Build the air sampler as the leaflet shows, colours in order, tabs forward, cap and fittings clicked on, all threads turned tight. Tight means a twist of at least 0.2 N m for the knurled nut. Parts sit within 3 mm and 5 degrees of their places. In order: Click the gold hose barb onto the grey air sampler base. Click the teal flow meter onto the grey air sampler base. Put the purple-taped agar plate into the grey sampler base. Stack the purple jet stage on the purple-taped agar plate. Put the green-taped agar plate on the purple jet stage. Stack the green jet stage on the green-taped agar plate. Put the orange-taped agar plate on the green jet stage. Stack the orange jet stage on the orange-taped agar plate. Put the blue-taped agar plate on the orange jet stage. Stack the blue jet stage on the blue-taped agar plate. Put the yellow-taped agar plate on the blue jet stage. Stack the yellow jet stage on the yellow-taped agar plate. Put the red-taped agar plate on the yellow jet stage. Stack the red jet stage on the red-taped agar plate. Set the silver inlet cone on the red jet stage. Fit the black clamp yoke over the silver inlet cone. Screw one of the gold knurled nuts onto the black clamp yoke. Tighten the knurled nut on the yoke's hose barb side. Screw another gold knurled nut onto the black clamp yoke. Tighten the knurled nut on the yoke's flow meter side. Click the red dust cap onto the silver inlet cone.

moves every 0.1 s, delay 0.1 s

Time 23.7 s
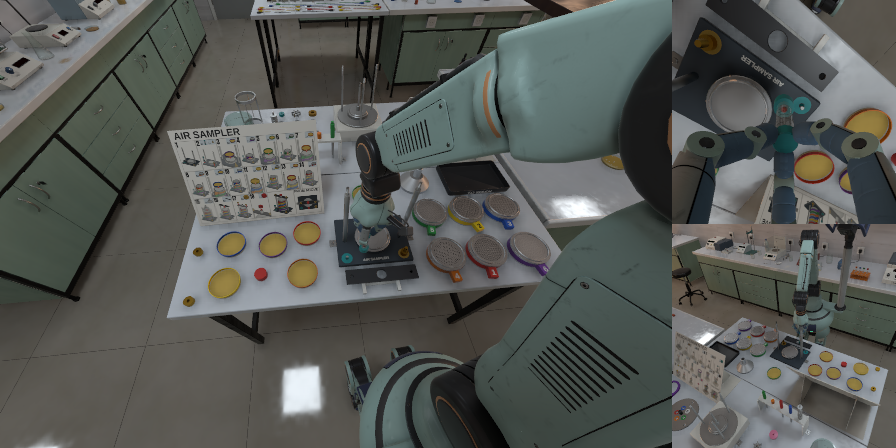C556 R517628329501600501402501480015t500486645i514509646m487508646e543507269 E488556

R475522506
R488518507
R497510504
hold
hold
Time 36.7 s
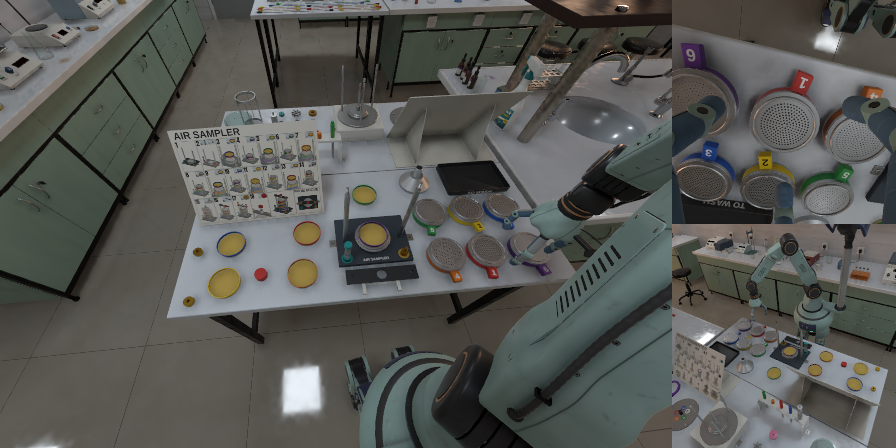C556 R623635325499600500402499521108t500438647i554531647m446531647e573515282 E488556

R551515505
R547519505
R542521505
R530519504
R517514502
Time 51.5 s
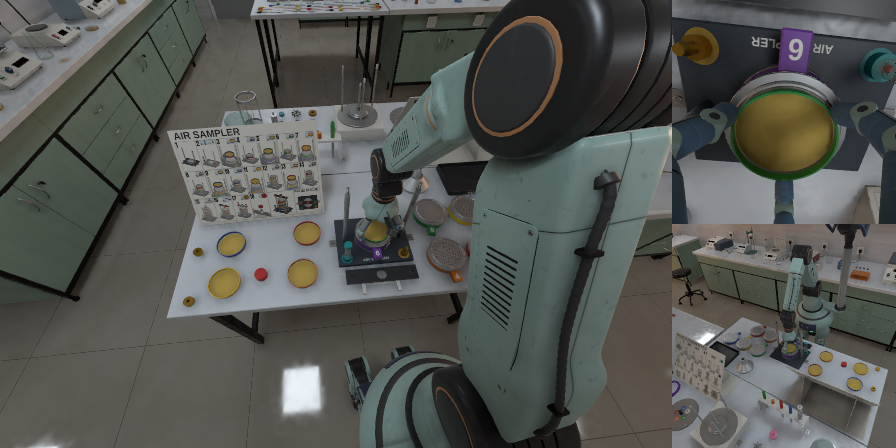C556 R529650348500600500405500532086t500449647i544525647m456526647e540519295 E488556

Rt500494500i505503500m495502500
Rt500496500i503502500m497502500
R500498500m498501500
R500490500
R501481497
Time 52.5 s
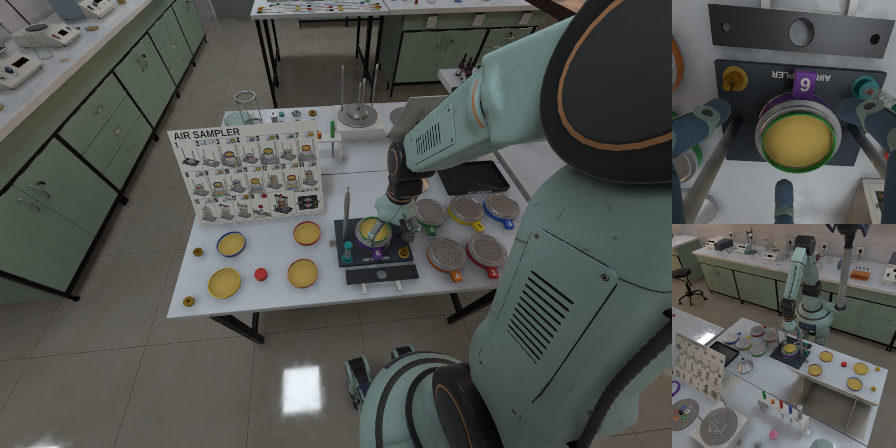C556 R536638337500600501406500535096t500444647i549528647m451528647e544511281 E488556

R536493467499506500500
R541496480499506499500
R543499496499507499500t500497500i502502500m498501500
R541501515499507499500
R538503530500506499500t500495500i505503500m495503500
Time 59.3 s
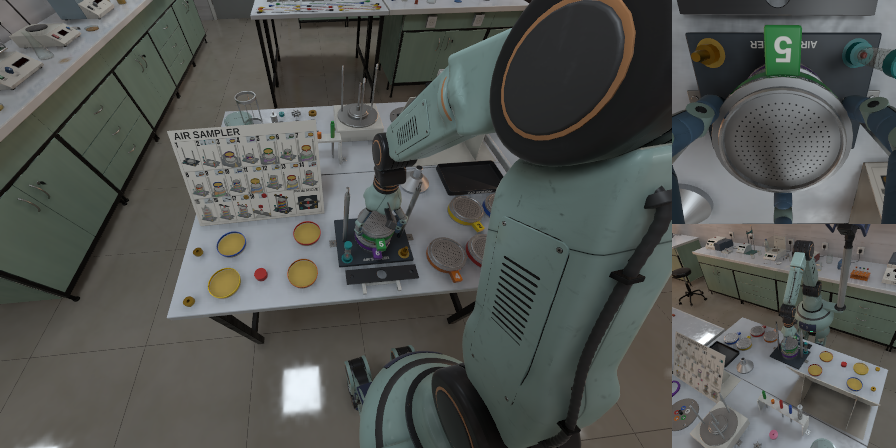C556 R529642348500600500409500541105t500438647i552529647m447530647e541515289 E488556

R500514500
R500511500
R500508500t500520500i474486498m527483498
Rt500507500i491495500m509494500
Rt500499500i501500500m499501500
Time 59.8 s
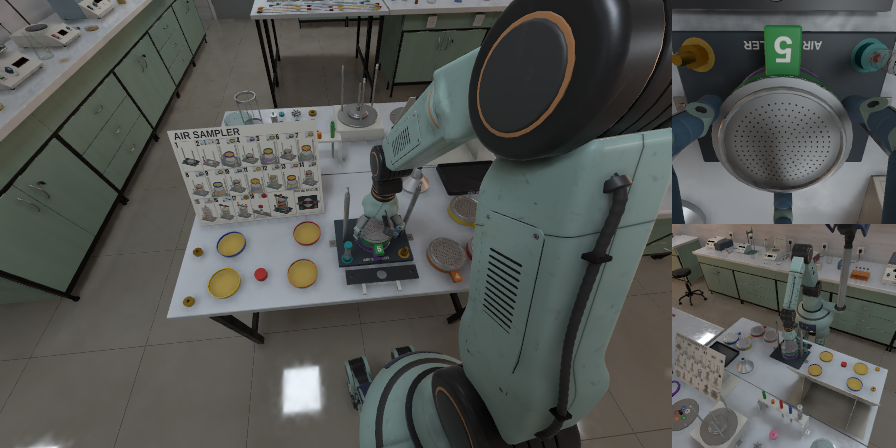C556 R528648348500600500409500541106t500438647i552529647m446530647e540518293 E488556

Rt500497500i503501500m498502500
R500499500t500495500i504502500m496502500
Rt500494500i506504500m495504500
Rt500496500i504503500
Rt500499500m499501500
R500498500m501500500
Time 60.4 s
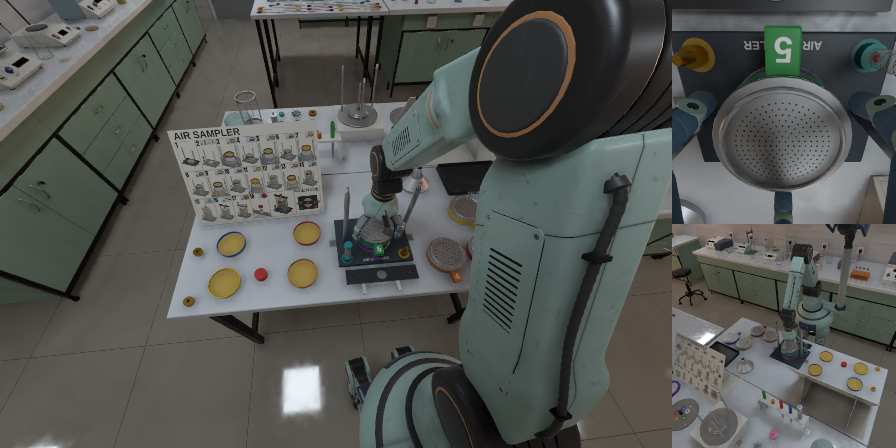C556 R528648348500600500409500541120t500431647i558533647m440534647e540518293 E488556

R500489500
R500478498t500507500i496498500m505498500
R499470490t500506500i499500500m501500500
R497467479i495497501m505497501
R490475467500501500500i497499500m503498500
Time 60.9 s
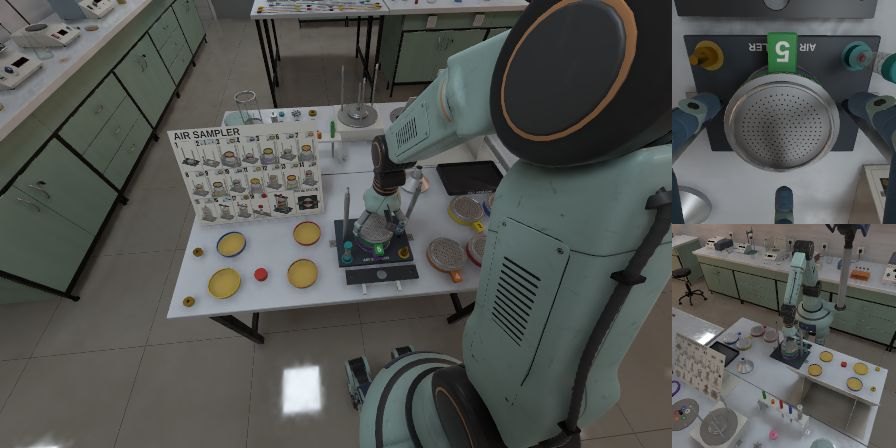C556 R528641347500600500409500541115t500435647i557533647m443533647e541514286 E488556

R483485457500502500500
R475494456499502500500t500501499i498499499m503498499
R469499459t500502500i497498500m503498500
R461504467499501501500t500503500i497498500m504498500
R455510476t500503500i497498500
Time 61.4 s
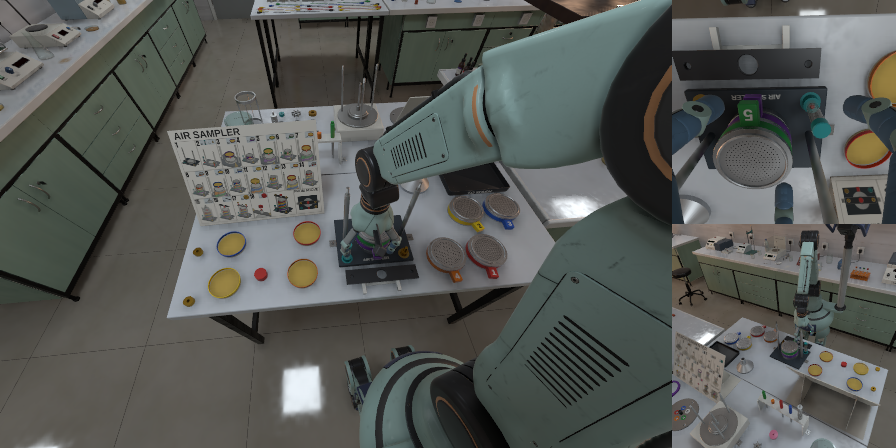C556 R518632325501600501410500543106t500439646i552530647m448530647e542507269 E488556

R452517486t500503500
R452522493i497498500m504498500
R452525496499499501500i499500500m501500500
R454527498499498501500t500502500i496498500m504498500
R458530499t500501500i501500500m499500500
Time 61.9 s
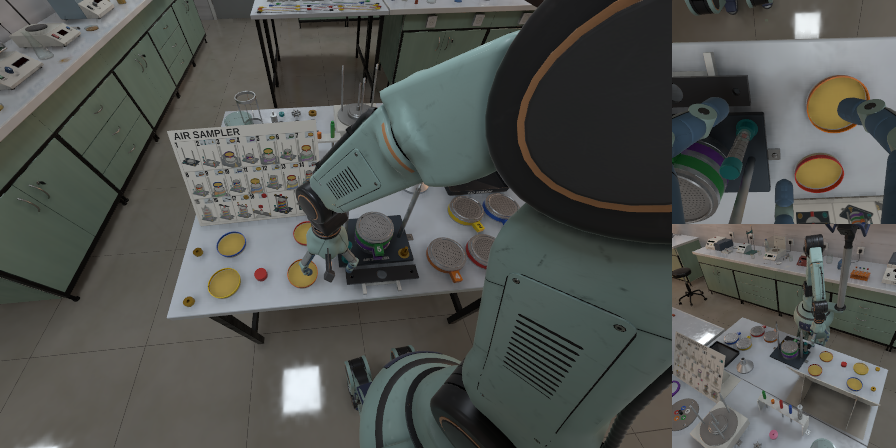C556 R492641318501600500410500543097t500442647i549528647m452528647e531511277 E488556

R463530500500499501500i501500500
R474526500m498501500
R486519500
R495510500
hold
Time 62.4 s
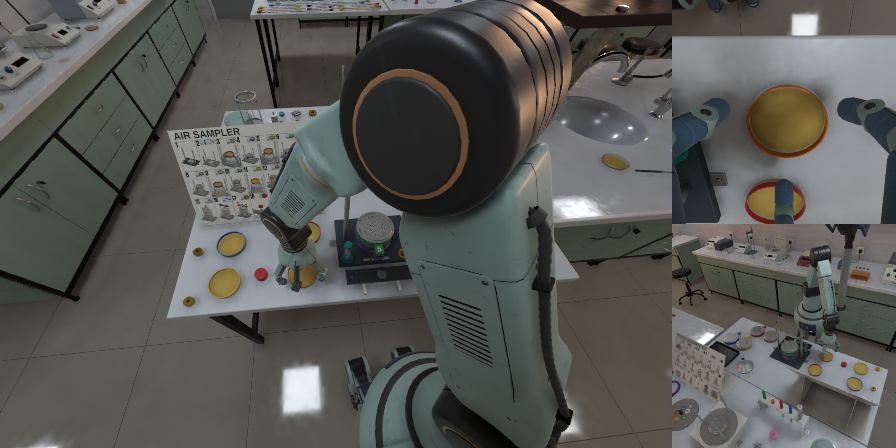C556 R476655317501600500409501542097t500443647i549528647m451528647e516521286 E488556

R500501500
hold
R500502500
R499509504
R499517507t500505500i496498500m504498500
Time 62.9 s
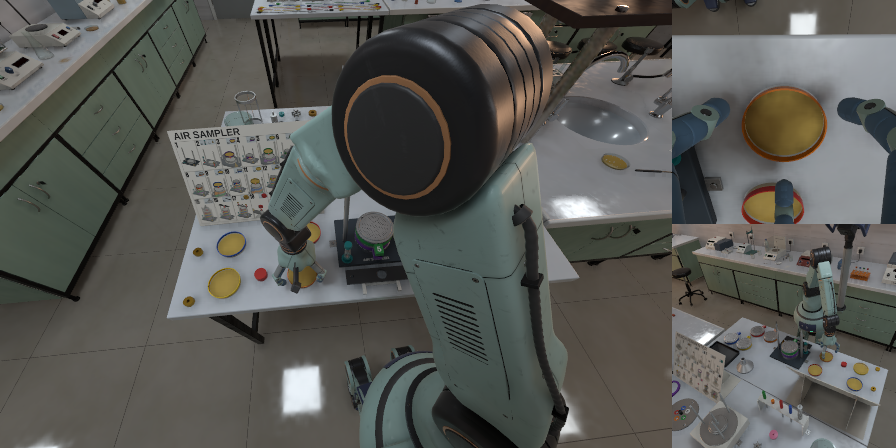C556 R476656318500600500409500542097t500443647i549528647m451528647e515522287 E488556

R499520505
R500517502t500505500m504498500
R500510501i496498500m504497500
Rt500502500i496498500m504497500
Rt500504500i496498500m504497500
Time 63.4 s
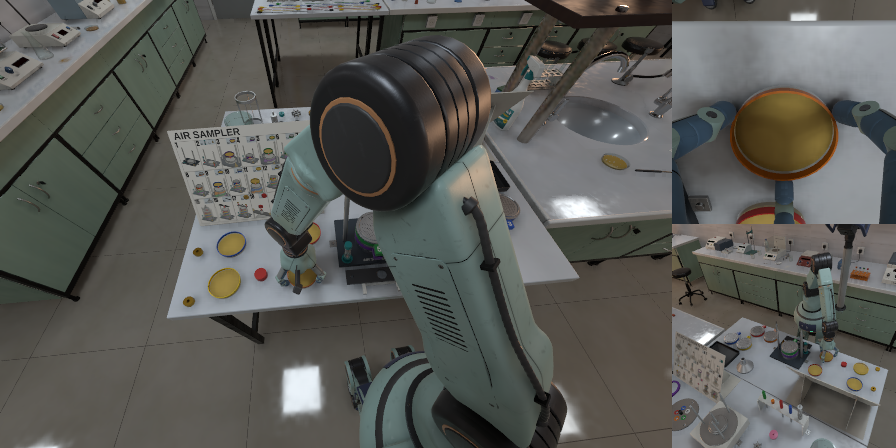C556 R476665319500600500409500542087t500448647i545526647m455526647e511527292 E488556

Ri501500500m500501500
R500498500t500503500i496498500m504498500
R501489500t500507500i490494499m510494499
R503478499t500511498i483490497m516490497
R512468497
R522461495i485492498
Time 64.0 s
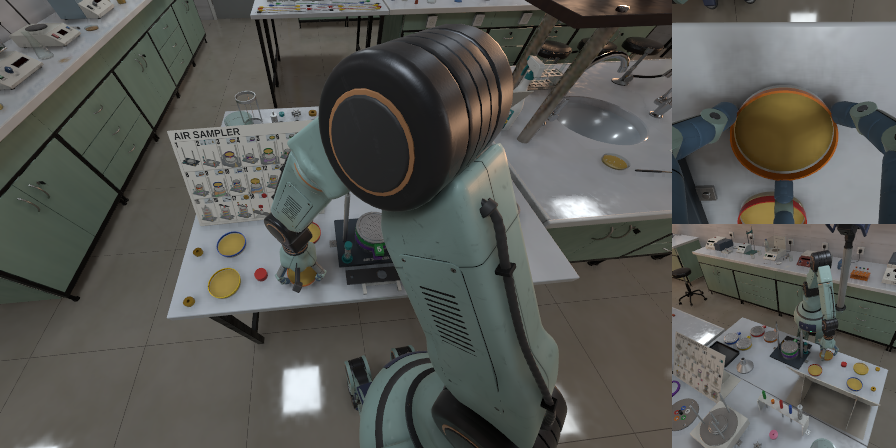C556 R476660319500600500409500542084t500450647i543525647m457525647e513524289 E488556

R530459493500501500500t500511499m515492498
R535461493
R540466495499501499500
R544471498499501499500
R546476504500501499500
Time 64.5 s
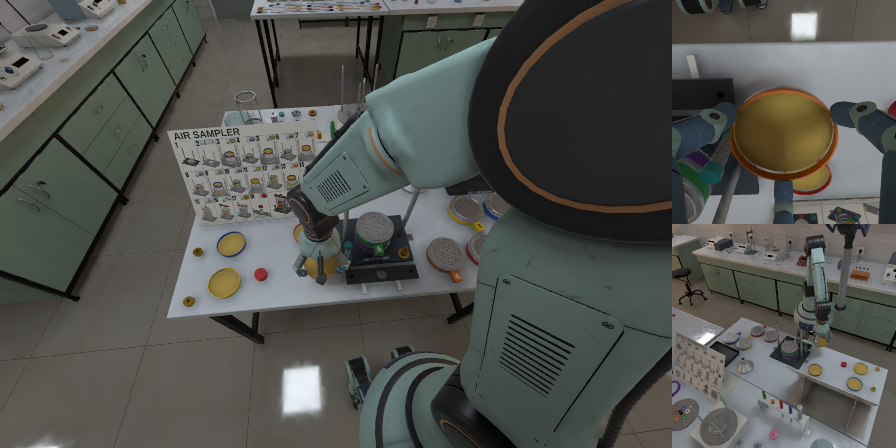C556 R493639316499600500410499543083t500450646i543524647m457524647e533510274 E488556

R546480512
R544486523
R539492533
R534499541500499499500
R529504544
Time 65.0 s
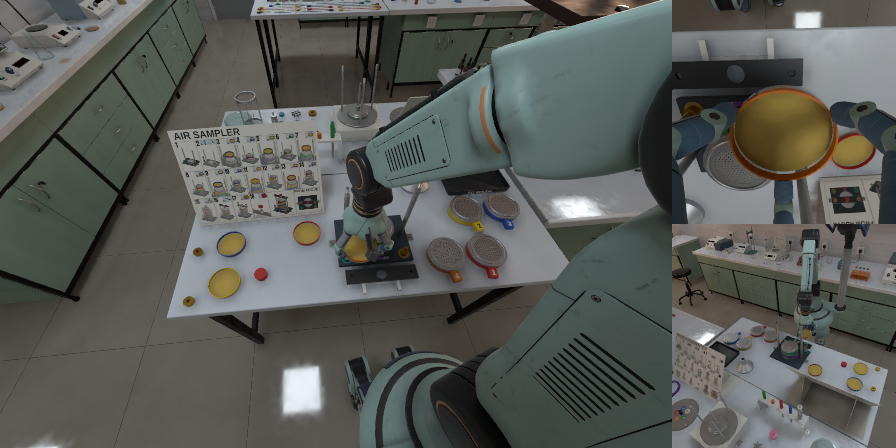C556 R516629325499600500410499544083t500450646i543524647m457524647e543507267 E488556

R523510544500499499500
R518514541
R512516530501499499500
R507515517
R503509507
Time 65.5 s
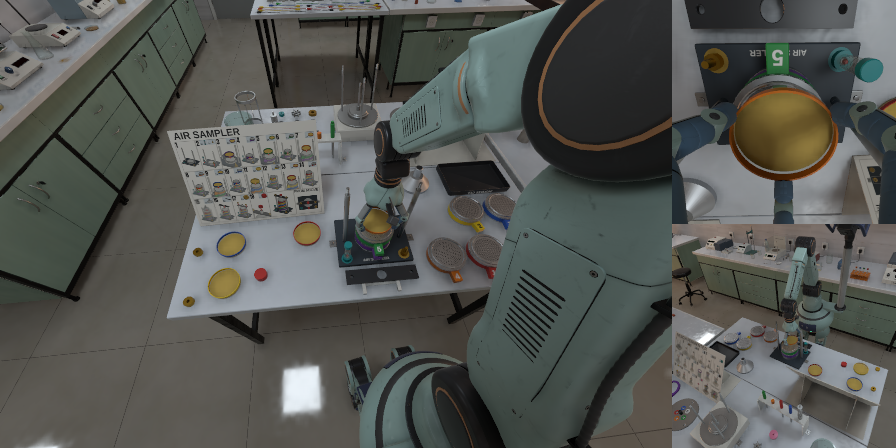C556 R528634346499600499409499542083t500450646i543524647m457524647e542512283 E488556

hold
hold
Ri484493498m515493498
R500502500
R500510501
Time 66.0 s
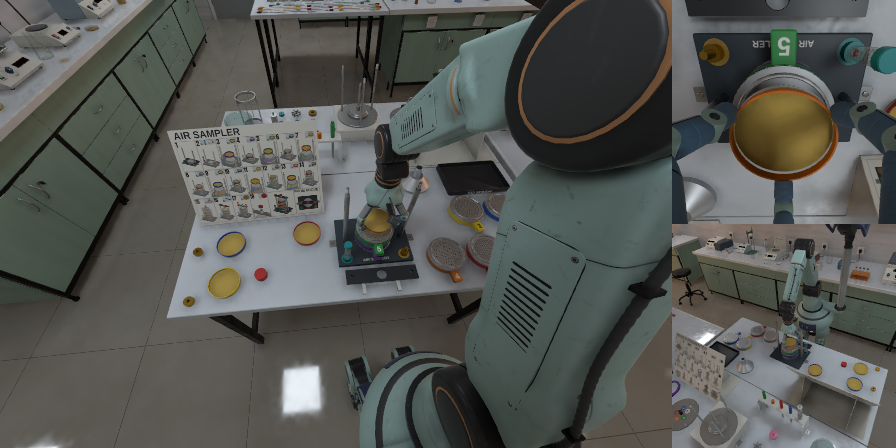C556 R529636348500600500409500542083t500451646i543525647m457524647e542514286 E488556

R499517501
R499517501
R500512500t500508500i488494499m512494499
Rt500503500i496498500m504498500
Rt500499500i501501500m499501500
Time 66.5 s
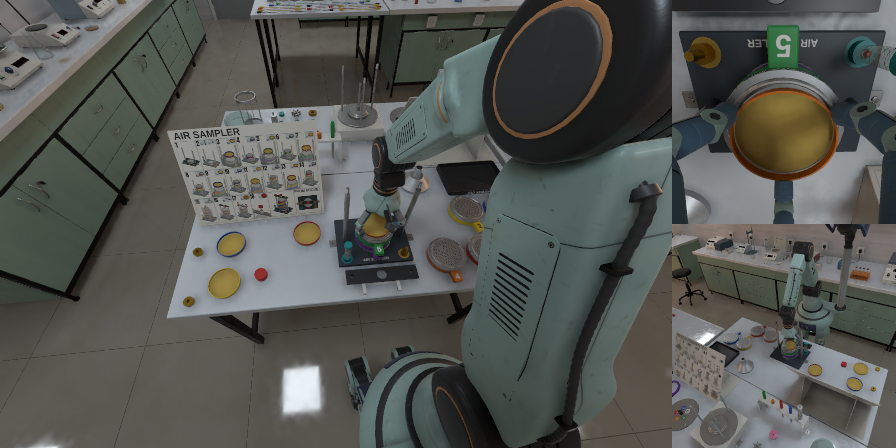C556 R529644348500600500409500542083t500451647i543525647m457525647e541516290 E488556

R500500500t500497500i503502500m497502500
Rt500495500i504502500m496502500
Rt500494500i505503500m495503500
Rt500496500i503502500m497502500
R500498500
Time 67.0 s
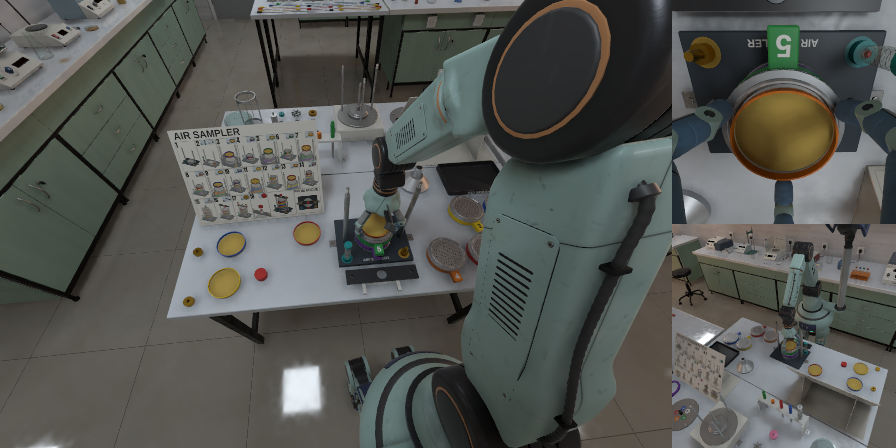C556 R529643348500600500409500542095t500445647i548528647m452527647e541516291 E488556

R500488499
R502478497
R510475486
R518477473500499500500
R526483464
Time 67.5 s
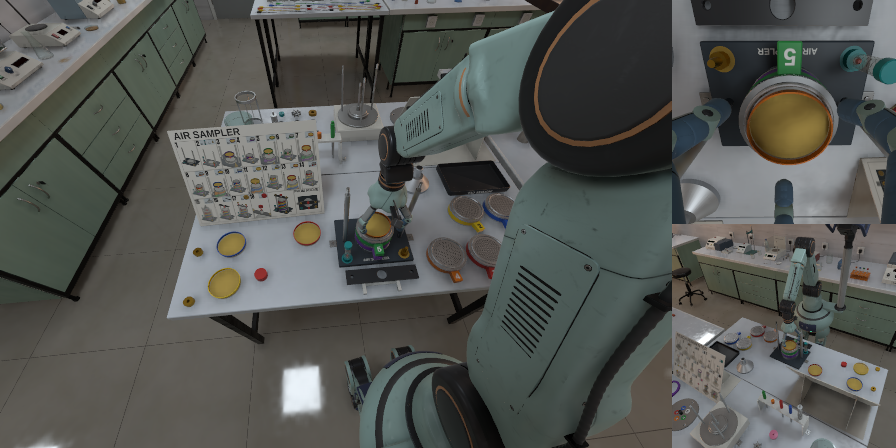C556 R532634344499600500409499541096t500444647i549528647m451528647e543512283 E488556

R531492460t500499500i501500500
R537500462499500499500
R542505468t500494500i505503500m495503500
R548508478t500490500i509505500m491505500
R553509488t500495500i505503500m495503500
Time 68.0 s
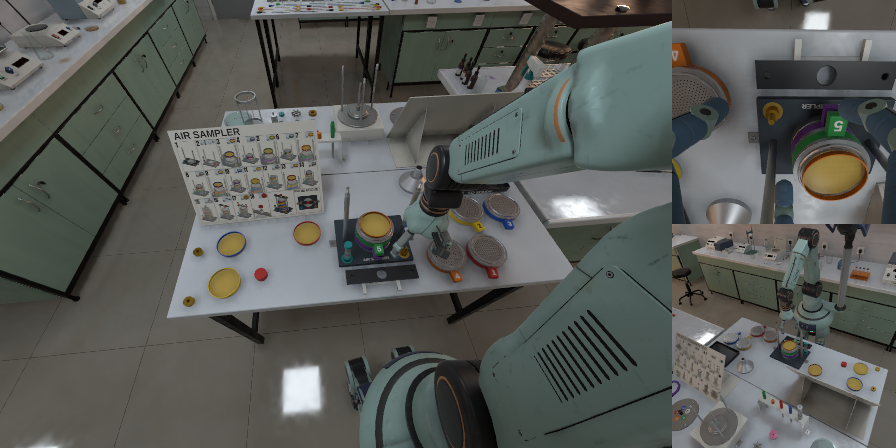C556 R551632325499600500409499541102t500441647i551530647m449529647e548506266 E488556

R554512496500501499500t500493500i506504500m493504500
R553516500500502499500
R549521501
R543524501500501498500
R529523501500501498500
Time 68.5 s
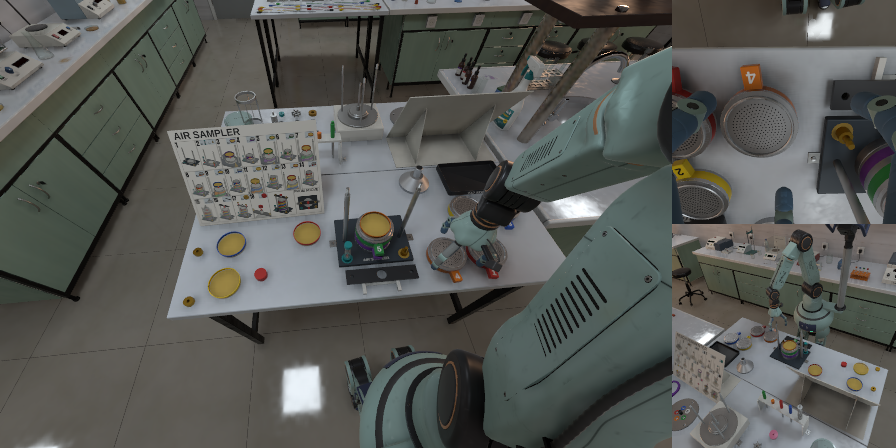C556 R578641322498600500409498542120t500432647i558534647m441534647e554508274 E488556

R515519500
R506511500
hold
hold
hold
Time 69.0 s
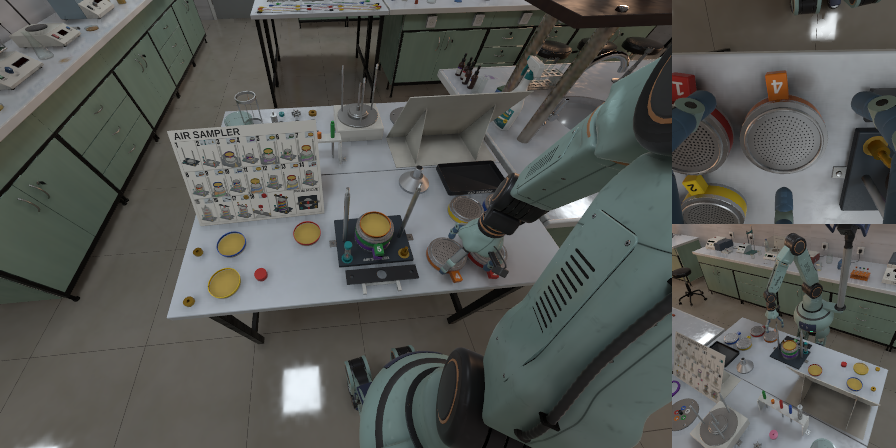C556 R585647323500600500410500543120t500432647i558534647m441534647e560512282 E488556

R500505507
R499510514
R498515521
R498518523
R499522517
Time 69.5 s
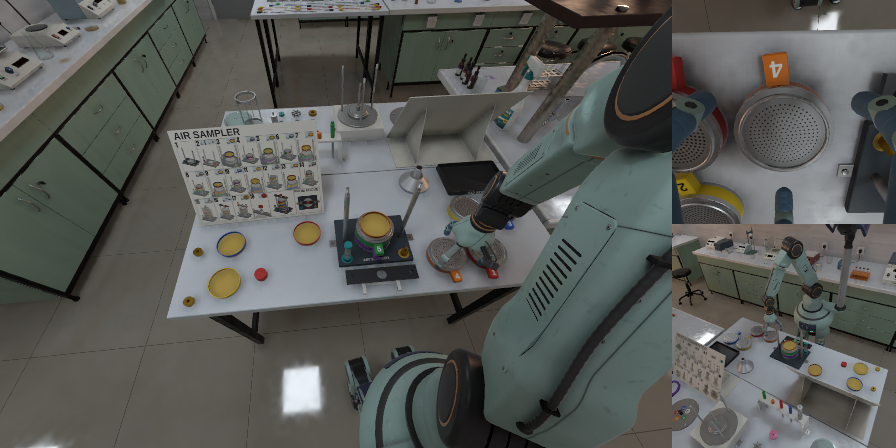C556 R584652329500600500410500543120t500432647i558534647m441534647e561515288 E488556

R499524509
R500520504
R500513501t500506500i496497500m504498500
R500507500i492495500m509495500
hold
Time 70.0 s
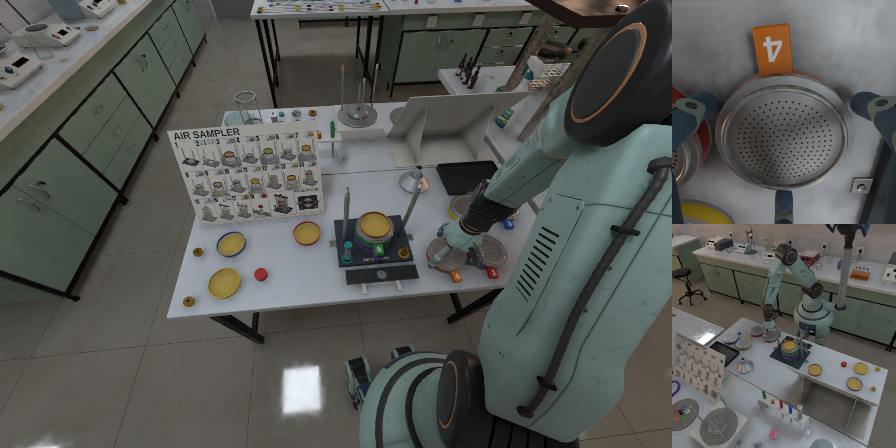C556 R584662333500600500410500543116t500434647i557533647m443533647e564522298 E488556

R500501500i497498500m503498500
Rt500497500i500500499
Rt500508501i486492500m514492500
Rt500521500i471483497m529483497
Rt500530498i461478493m539478493
hold
R500498499
R499490499
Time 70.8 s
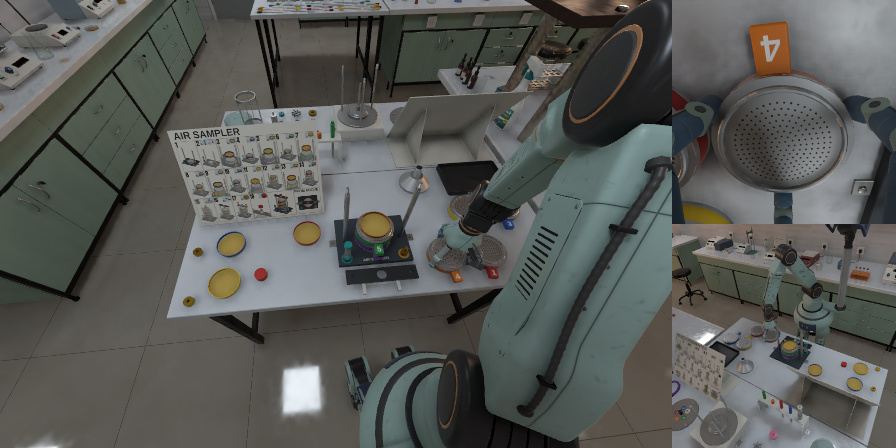C556 R584663333500600500410500543105t500438647i552530647m448529647e565522299 E488556

R496480499i462479493
R486471496500501500500
R475465492t500527498i463479494m537480493
R467466488t500526498i465480494m536481494
R462470486
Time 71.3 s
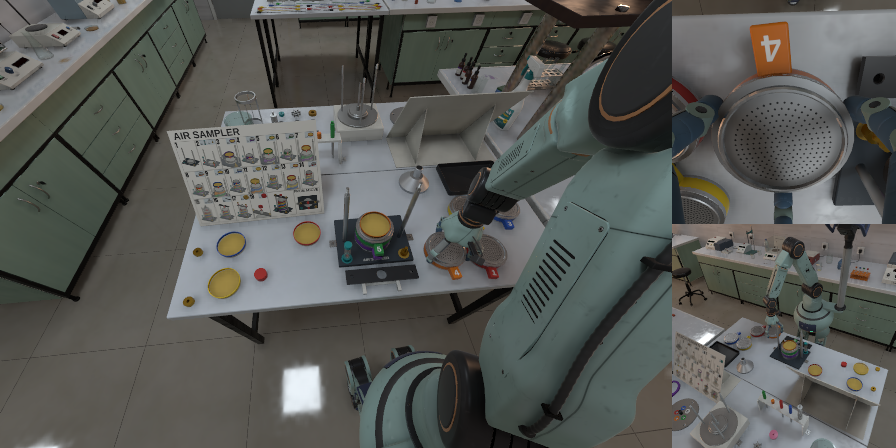C556 R576649331500600501410500544105t500439647i552530647m448529647e558515288 E488556

R459474485499501501500t500524499i466481495m534482495
R456477486499502501500
R455479491i467482495
R455479497500501501500t500523499m533482495
R458478509499502501500
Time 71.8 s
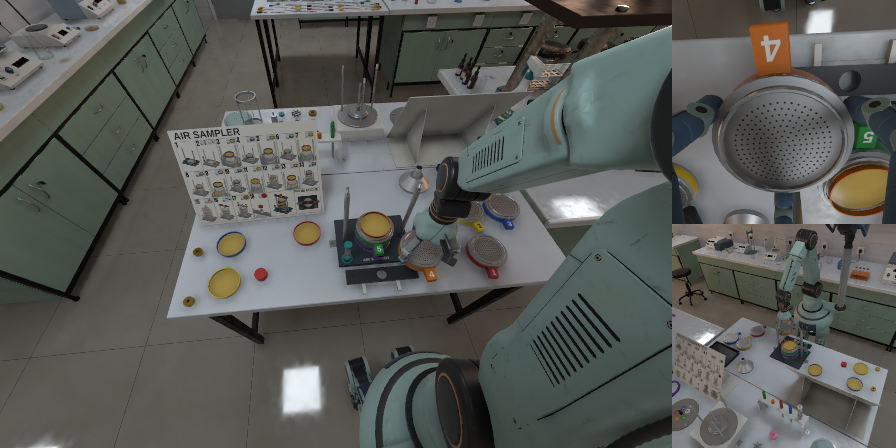C556 R553636324501600501411501546105t500439647i552530647m448529647e549507269 E488556

R462478521499502501500
R466482532500502501500
R469489538500503501500
R473500539
R479508535500502501500
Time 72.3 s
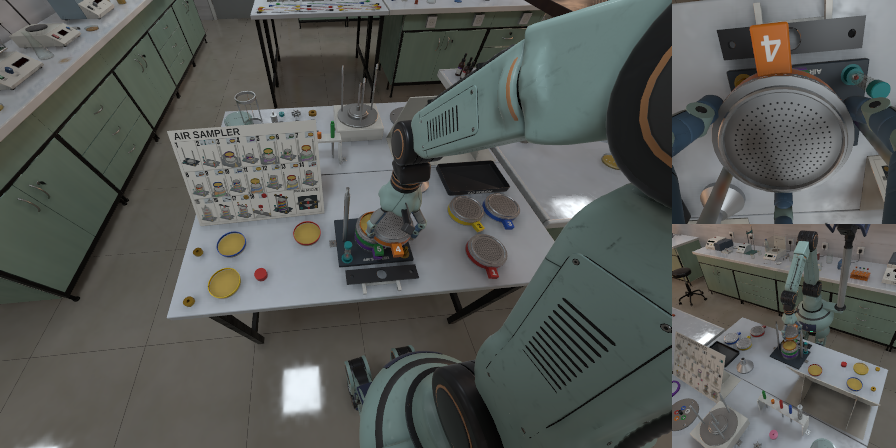C556 R534627339501600500413501550105t500439647i552530647m448529647e545508272 E488556

R487513525i468482496m533483495
R493513513
R497508504
R500502500
Ri466482495m533483495
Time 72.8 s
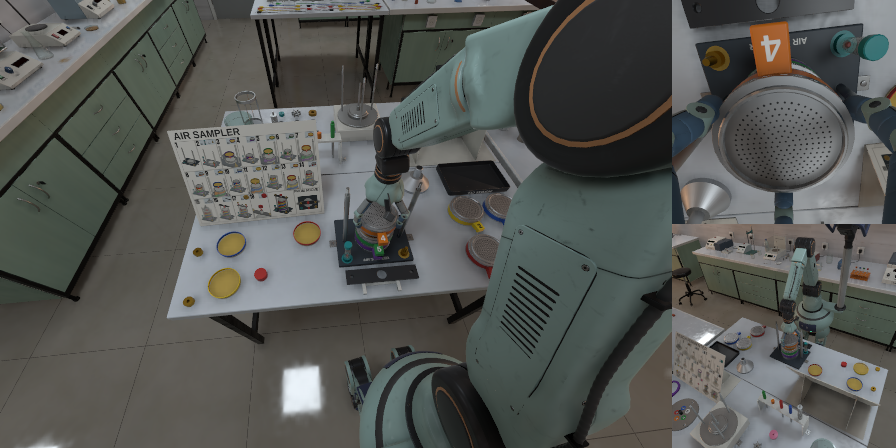C556 R529633348501600500414500551105t500439647i552530647m448530647e542513284 E488556

R500499500500500501500
hold
hold
R500507501
R500514501
